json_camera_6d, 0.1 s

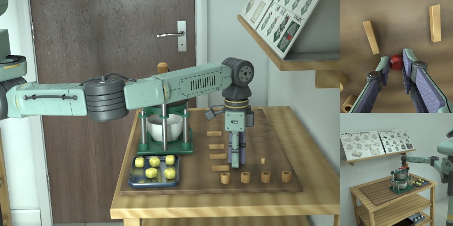R 182 126 1487, 3 96 29, 23 -29 93, 20. Base. Camera 589, -3 -96 -29
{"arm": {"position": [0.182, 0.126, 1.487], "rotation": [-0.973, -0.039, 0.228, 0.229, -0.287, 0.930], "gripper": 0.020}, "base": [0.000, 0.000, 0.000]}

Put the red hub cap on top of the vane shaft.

{"arm": {"position": [0.181, 0.122, 1.486], "rotation": [-0.972, -0.040, 0.232, 0.233, -0.286, 0.929], "gripper": 0.000}, "base": [0.000, 0.000, 0.000]}
